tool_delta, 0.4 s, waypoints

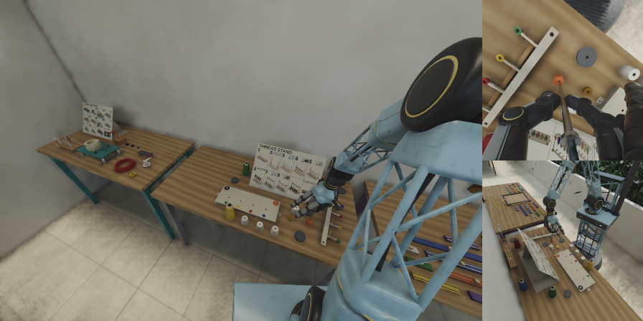R 377 712 473, -8 100 -1, -99 -8 -12, 3, tips 0 -14 175, 30 106 171, 0 12 177, -30 106 171. Base. Camera 827, 0 64 77, 100 0 0

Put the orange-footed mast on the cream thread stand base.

R499507480500501491497t500524487i500497502m500462477r500497502 B500500500
